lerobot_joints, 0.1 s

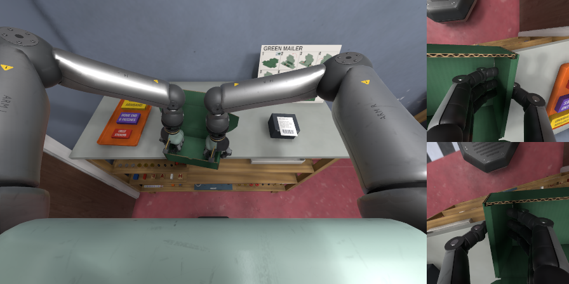R joints 91 12 -108 103 -74 -3 102, 441 -19 868, 0 -3 -100, 20 98 -3, 28, tips 0 -22 144, 23 24 146, 0 24 146, -23 24 146. L joints 102 22 -126 105 -70 -3 67, 494 197 859, 6 24 -97, 21 94 25, 4, tips 0 15 144, 23 -7 143, 0 -7 143, -23 -7 143. Torso joints 752. Base. Head 0 57. Camera 124 0 1465, 54 0 -84, 0 -100 0
{"right_j1.pos": 91.4, "right_j2.pos": 12.0, "right_j3.pos": -108.0, "right_j4.pos": 103.0, "right_j5.pos": -73.9, "right_j6.pos": -2.7, "right_j7.pos": 102.2, "right_grip.pos": 22, "right_thumb_x.pos": 0.0, "right_thumb_y.pos": -21.6, "right_thumb_z.pos": 143.6, "right_index_x.pos": 23.0, "right_index_y.pos": 23.9, "right_index_z.pos": 146.1, "right_middle_x.pos": 0.0, "right_middle_y.pos": 23.9, "right_middle_z.pos": 146.1, "right_ring_x.pos": -23.0, "right_ring_y.pos": 23.9, "right_ring_z.pos": 145.9, "left_j1.pos": 101.6, "left_j2.pos": 22.4, "left_j3.pos": -126.5, "left_j4.pos": 104.9, "left_j5.pos": -69.7, "left_j6.pos": -3.5, "left_j7.pos": 67.2, "left_grip.pos": 3, "left_thumb_x.pos": 0.0, "left_thumb_y.pos": 14.7, "left_thumb_z.pos": 144.5, "left_index_x.pos": 23.0, "left_index_y.pos": -7.2, "left_index_z.pos": 142.9, "left_middle_x.pos": 0.0, "left_middle_y.pos": -6.8, "left_middle_z.pos": 142.8, "left_ring_x.pos": -23.0, "left_ring_y.pos": -6.5, "left_ring_z.pos": 143.1, "t1.pos": 752.0, "forward.pos": 0.0, "left.pos": 0.0, "turn_left.pos": 0.0, "pan.pos": 0.0, "tilt.pos": 57.0}

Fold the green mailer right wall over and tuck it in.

{"right_j1.pos": 92.5, "right_j2.pos": 11.1, "right_j3.pos": -110.3, "right_j4.pos": 102.6, "right_j5.pos": -72.2, "right_j6.pos": -1.7, "right_j7.pos": 102.6, "right_grip.pos": 8, "right_thumb_x.pos": 0.0, "right_thumb_y.pos": -17.1, "right_thumb_z.pos": 142.9, "right_index_x.pos": 23.0, "right_index_y.pos": 20.9, "right_index_z.pos": 146.1, "right_middle_x.pos": 0.0, "right_middle_y.pos": 20.9, "right_middle_z.pos": 146.1, "right_ring_x.pos": -23.0, "right_ring_y.pos": 20.9, "right_ring_z.pos": 145.9, "left_j1.pos": 101.2, "left_j2.pos": 22.4, "left_j3.pos": -126.6, "left_j4.pos": 104.7, "left_j5.pos": -69.5, "left_j6.pos": -3.6, "left_j7.pos": 67.1, "left_grip.pos": 0, "left_thumb_x.pos": 0.0, "left_thumb_y.pos": -10.9, "left_thumb_z.pos": 130.8, "left_index_x.pos": 23.0, "left_index_y.pos": 2.9, "left_index_z.pos": 138.7, "left_middle_x.pos": 0.0, "left_middle_y.pos": 2.5, "left_middle_z.pos": 139.0, "left_ring_x.pos": -23.0, "left_ring_y.pos": 0.4, "left_ring_z.pos": 140.6, "t1.pos": 752.2, "forward.pos": 0.0, "left.pos": -0.2, "turn_left.pos": 0.0, "pan.pos": 0.0, "tilt.pos": 56.9}
